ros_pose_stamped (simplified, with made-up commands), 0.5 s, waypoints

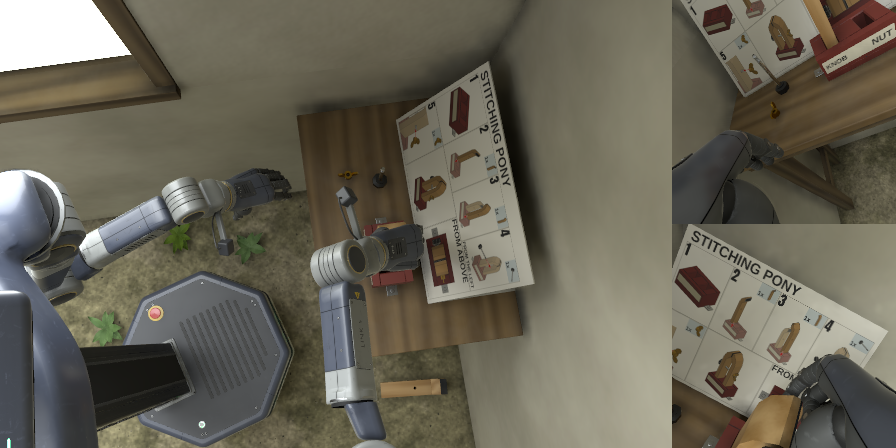R 578 6 1037, 7 22 -97, 96 -28 0, 28, tips 15 17 124, 15 75 125, 6 45 63, -10 43 56, -22 42 51. L 374 199 884, 1 0 -100, -100 0 -1, 96, tips 15 12 123, 21 -106 124, 4 -106 125, -13 -107 122, -28 -104 102. Base. Camera 405 -114 2169, 7 16 -98, 90 -43 0
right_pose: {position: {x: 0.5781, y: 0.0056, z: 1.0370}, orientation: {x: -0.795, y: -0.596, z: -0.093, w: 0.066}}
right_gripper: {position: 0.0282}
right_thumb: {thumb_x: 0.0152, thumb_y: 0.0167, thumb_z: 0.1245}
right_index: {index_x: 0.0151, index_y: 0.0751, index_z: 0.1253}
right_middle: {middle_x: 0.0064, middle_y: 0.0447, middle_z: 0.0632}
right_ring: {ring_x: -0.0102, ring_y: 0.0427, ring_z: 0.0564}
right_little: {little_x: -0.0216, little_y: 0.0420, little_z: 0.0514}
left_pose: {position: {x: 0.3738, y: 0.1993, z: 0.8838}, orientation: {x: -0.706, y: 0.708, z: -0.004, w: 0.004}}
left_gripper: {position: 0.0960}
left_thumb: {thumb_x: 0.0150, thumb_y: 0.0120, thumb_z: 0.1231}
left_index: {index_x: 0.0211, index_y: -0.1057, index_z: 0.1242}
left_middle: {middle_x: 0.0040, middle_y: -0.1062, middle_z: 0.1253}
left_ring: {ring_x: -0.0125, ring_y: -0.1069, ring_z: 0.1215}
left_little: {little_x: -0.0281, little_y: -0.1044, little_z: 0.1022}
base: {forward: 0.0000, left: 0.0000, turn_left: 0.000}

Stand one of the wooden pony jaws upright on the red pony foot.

right_pose: {position: {x: 0.5776, y: 0.0052, z: 1.0353}, orientation: {x: -0.795, y: -0.596, z: -0.092, w: 0.067}}
right_gripper: {position: 0.0332}
right_thumb: {thumb_x: 0.0153, thumb_y: 0.0126, thumb_z: 0.1246}
right_index: {index_x: 0.0152, index_y: 0.0792, index_z: 0.1255}
right_middle: {middle_x: 0.0064, middle_y: 0.0448, middle_z: 0.0631}
right_ring: {ring_x: -0.0104, ring_y: 0.0429, ring_z: 0.0562}
right_little: {little_x: -0.0219, little_y: 0.0419, little_z: 0.0518}
left_pose: {position: {x: 0.3738, y: 0.1994, z: 0.8840}, orientation: {x: -0.706, y: 0.708, z: -0.004, w: 0.004}}
